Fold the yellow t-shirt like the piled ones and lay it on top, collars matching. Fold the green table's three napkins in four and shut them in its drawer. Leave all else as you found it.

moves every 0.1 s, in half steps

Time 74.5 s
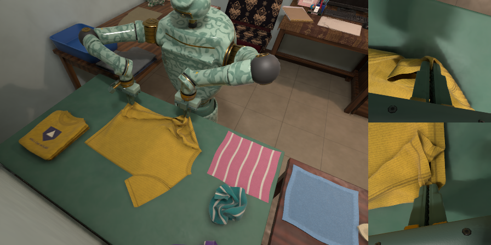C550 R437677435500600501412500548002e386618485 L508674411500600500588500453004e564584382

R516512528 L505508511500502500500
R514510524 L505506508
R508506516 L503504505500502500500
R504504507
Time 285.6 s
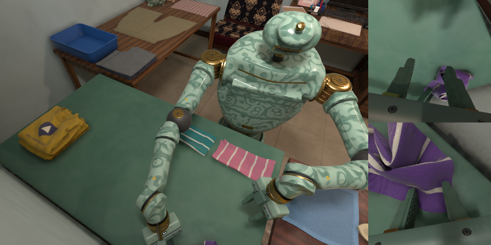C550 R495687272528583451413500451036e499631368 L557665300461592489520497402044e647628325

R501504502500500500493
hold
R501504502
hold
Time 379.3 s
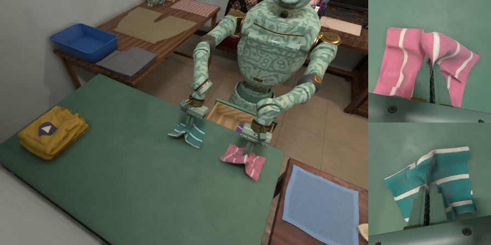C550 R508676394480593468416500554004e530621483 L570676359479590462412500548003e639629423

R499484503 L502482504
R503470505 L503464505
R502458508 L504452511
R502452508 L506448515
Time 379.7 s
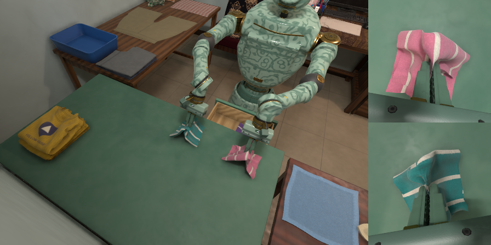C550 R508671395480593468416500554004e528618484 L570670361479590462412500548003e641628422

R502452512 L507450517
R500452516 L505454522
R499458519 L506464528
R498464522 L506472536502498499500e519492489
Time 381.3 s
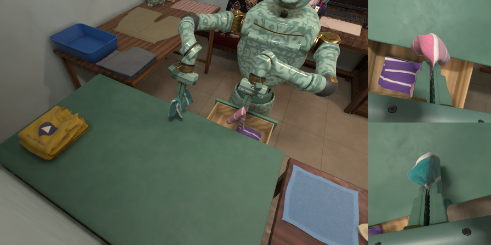C550 R497652421482594471416500554004e508605508 L571657411480593471412495547003e651625417

L488510570508502502500
L484514562506500503500
L478526551506500506500
L477540545507500508500
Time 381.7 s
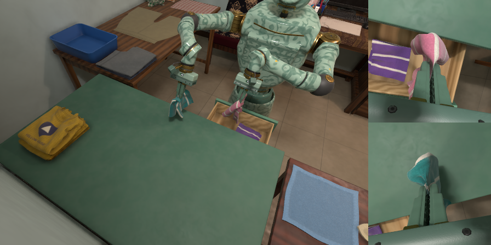C550 R497652421482594471416500554004e508605509 L568661424477594475413491548003e648627418

L475552541506500511500
L474558535505500509500
L476558527505500509500
L478556519505500509500
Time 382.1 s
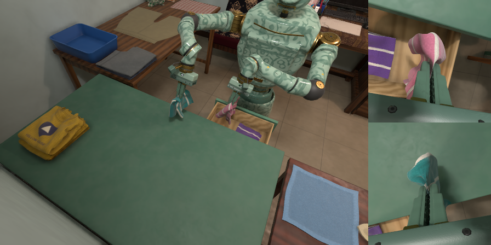C550 R497652421482594471416500554004e508605508 L562673431471593479413484547003e646637422

L482552512505500509500
L485550510504500507500
L487548509502500508500
L489544508502500508500
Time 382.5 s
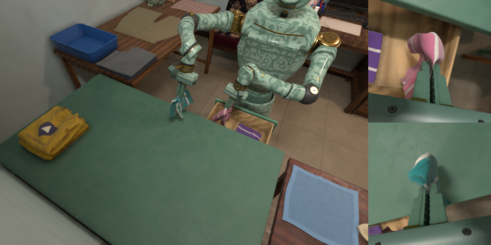C550 R497652421482594471416500554004e508605508 L558684433466592482414478546003e646646424

L492540507503500505500
L496534505503502505500
L496520502
hold
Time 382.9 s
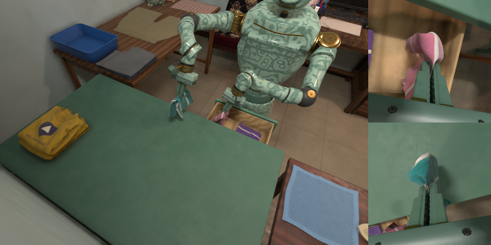C550 R497652421482594471416500554004e508605509 L557691434463591484415474547003e647651426

hold
L501498502
hold
hold
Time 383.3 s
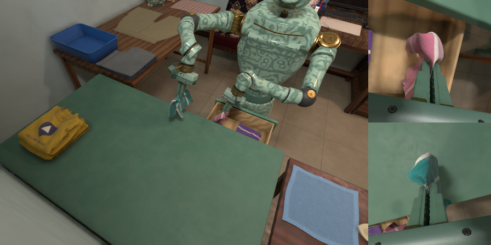C550 R497652421482594471416500554004e508605509 L557691434463591484415474547003e647651426

hold
hold
hold
hold
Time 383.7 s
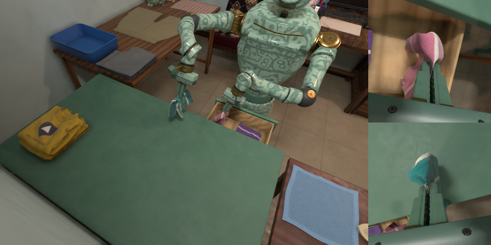C550 R497652421482594471416500554004e508605508 L557691434463591484415474547003e647651426

hold
hold
hold
hold
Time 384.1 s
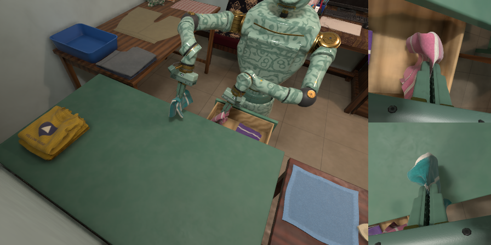C550 R497652421482594471416500554004e508605508 L557691434463591484415474547003e647651426

hold
hold
hold
hold
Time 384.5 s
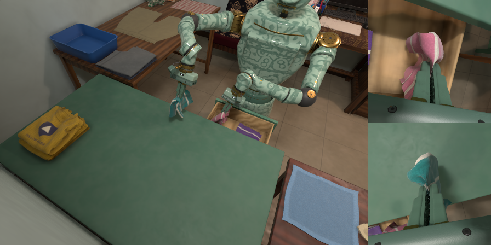C550 R497652421482594471416500554004e508605508 L557691434463591484415474547003e647651426

hold
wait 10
L494500506502500504500
L487502509504500507500
L482504510505500509500
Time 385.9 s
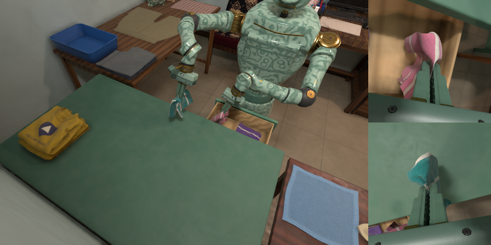C550 R497652421482594471416500554004e508605508 L556691435461591485416471546003e647652427

L481506511506500511500
L482508512505500513500
L483512511505500513500
L487516509508500514500
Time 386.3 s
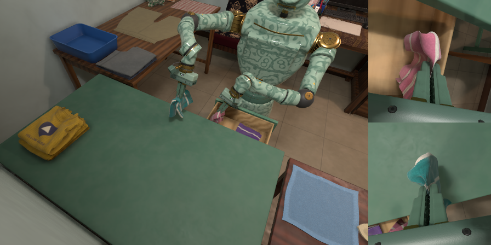C550 R497652421482594471416500554004e508605508 L552693437453588488419463545003e647655428

L489520508508500514500
L497524504508500514500
L508528498508500514500
L521528488507500512500
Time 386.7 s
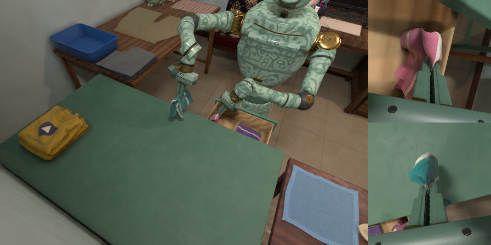C550 R497652421482594471416500554004e508605509 L551698438445583493423452542003e652661430

L533528484506500511500
L534528483506500511500
L533528484505500509500
L530524484502500508500
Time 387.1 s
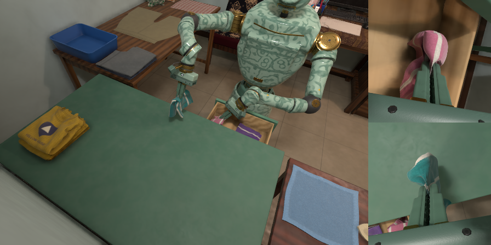C550 R497652421482594471416500554004e508605509 L557704434439579497427445540003e663666429

L531524485503500505500
L531522485503500505500
L529522486504500507500
L526520486504500507500
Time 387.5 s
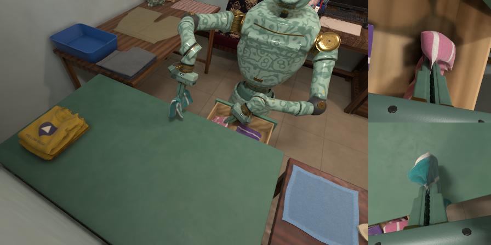C550 R497652421482594471416500554004e508605509 L563709431435576498429441539003e672668429

L525520487503500505500
L524518489503500505500
L522516490503500505500
L520514491503500505500
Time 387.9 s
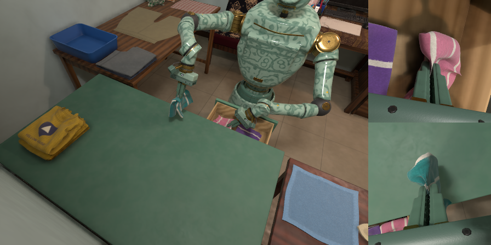C550 R497652421482594471416500554004e508605509 L568713428432574500432437537003e678670430

L516512491502500504500
L509506495
hold
hold
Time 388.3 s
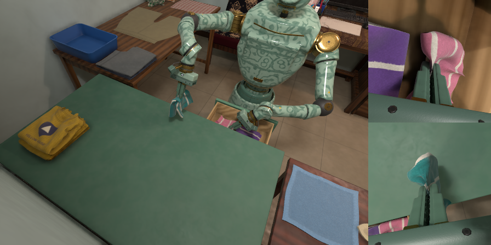C550 R497652421482594471416500554004e508605509 L570715427431573501433436537003e681670430

L501498502
L501498502500500500511
hold
L502498499500500500507
L506494499
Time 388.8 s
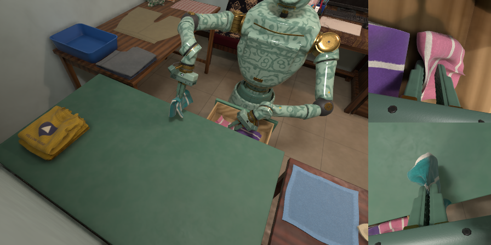C550 R497652421482594471416500554004e508605508 L571715427431573501433436537018e681670430

L510490497
L518484495
L526478493
L532472492
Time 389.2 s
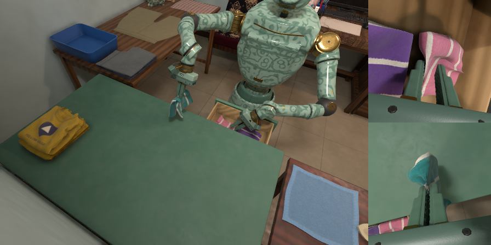C550 R497652421482594471416500554004e508605508 L574712426431573501433436537018e684668428

L533466493
L532456492497500495500
L528448489492500486500
L522446490491500484500
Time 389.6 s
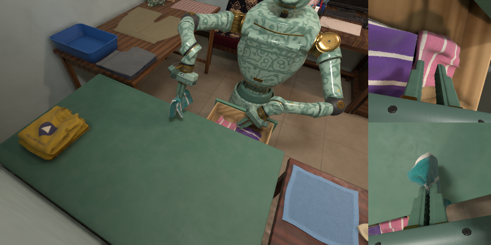C550 R497652421482594471416500554004e508605509 L581704424434576499430440538018e689662425

L517448493492500486500e494472481
L517448493493500488500
L520444491493500488500
L524442489492500486500
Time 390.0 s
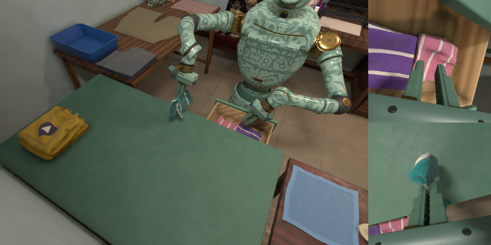C550 R497652421482594471416500554004e508605508 L585693422442581494425449541018e689656420

L530440488491500484500
L534442488493500483500
L541446487493498483500
L549448485496492484500
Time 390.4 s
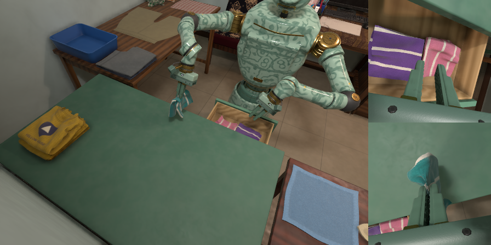C550 R497652421482594471416500554004e508605508 L592681419452587489419460543018e690645416

L558448484498484488500
L567450486500478488500
L578452489500476488500
L584458490502478487500
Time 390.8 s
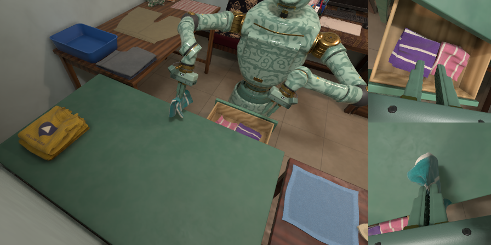C550 R497652421482594471416500554004e508605509 L606670416461591482411468532018e697634414

L586464491503478489500
L583476493501476490500
L581486494501474490500
L578494496503472494500
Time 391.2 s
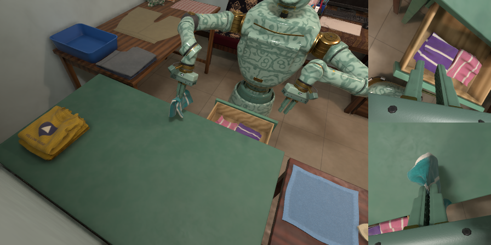C550 R497652421482594471416500554004e508605509 L623665414471593477405474516018e710626417

L574498498503470496500
L571500500502468499500
L566500500502470499500
L561500503502472499500
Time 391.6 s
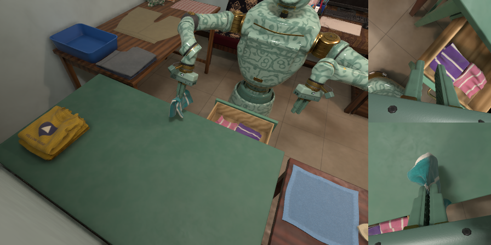C550 R497652421482594471416500554004e508605509 L638665414478594473403475494018e722623423

L557498503502474499500
L549498503500478500500
L543500504500482500500
L527500503502488499500
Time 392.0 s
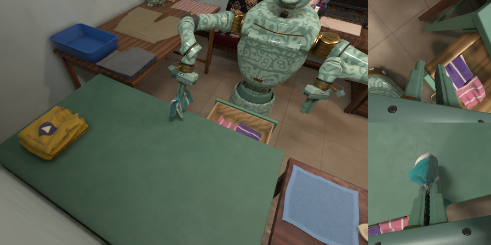C550 R497652421482594471416500554004e508605509 L649664414482594470406475478018e730622429

L512500500
hold
hold
R504498503
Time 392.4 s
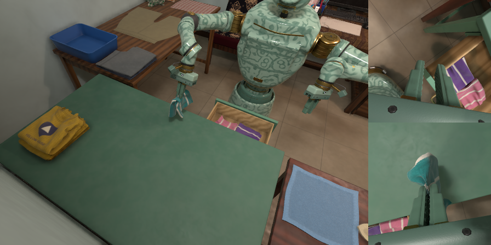C550 R497652421482594471416500554004e508605509 L650665414483594471406476476018e731621429

R511500517
R520502532502498499500
R529502544
R538506548504498498500
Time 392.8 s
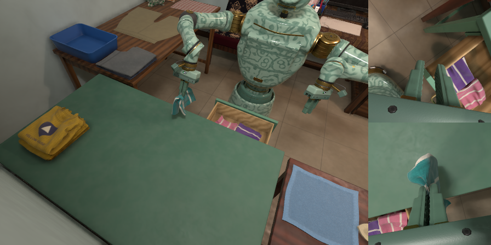C550 R501653426482594471415500553004e505605514 L650665414483594471406476476018e731621429

R543510549504498498500
R548512549504496498500
R550514550503496496500
R554514548502498495500 L501498502
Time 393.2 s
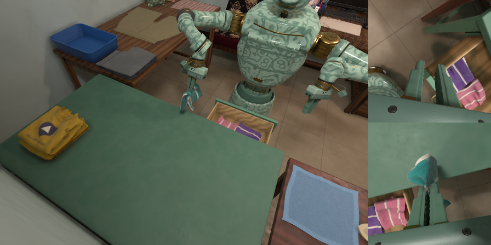C550 R511655437484595473414500551004e502605521 L650665414483594471406476476018e731621429

R557518542502498495500
R558520534502496495500
R559522529501496493500
R558522523501496493500
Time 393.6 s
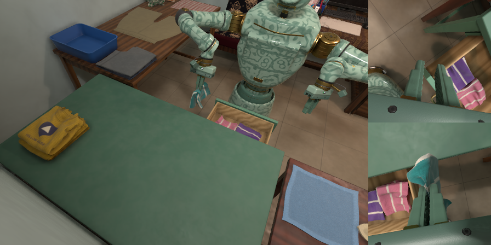C550 R523659444488595473413503549004e501607525 L650665414483594471406476476018e731621429

R551520518502498495500
R541518512503498496500
R524510507501498497500
hold
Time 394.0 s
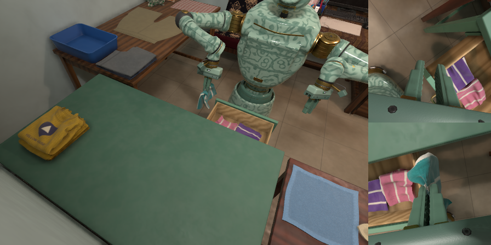C550 R531663447491596474412505548004e501609524 L650665414483594471406476476018e731621429

hold
hold
hold
hold
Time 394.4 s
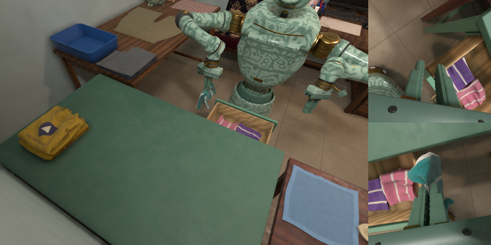C550 R531663447491596473412505548004e501609524 L650664414483594471406476476018e731621429

R500500500
hold
R500498500
hold
